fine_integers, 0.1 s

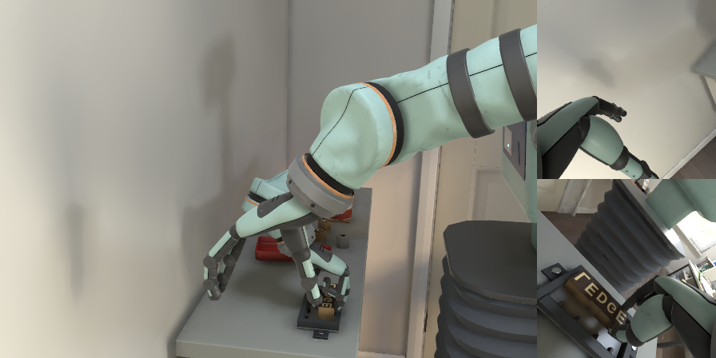R 369 89 29, 0 1 -100, -100 0 0, 12, tips 14 22 104, 13 55 105, 6 38 53. L 401 450 233, 0 0 -100, -100 0 0, 81, tips 13 10 103, 18 -89 104, 3 -90 105. Base. Camera 291 988 513, 19 -94 -28, -98 -20 0
36936,8864,2915,-22121,22206,26,1242,1374,2155,10422,1326,5492,10491,568,3822,5264,40073,44994,23282,22208,-22184,-7,8060,1270,1032,10331,1783,-8905,10425,341,-8954,10524,0,0,0

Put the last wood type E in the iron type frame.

36943,8855,2861,-22121,22201,9,1516,1385,1944,10445,1332,5727,10514,570,3825,5255,40083,44982,23288,22217,-22196,-27,8060,1269,1032,10331,1784,-8905,10425,340,-8954,10524,-5,8,3
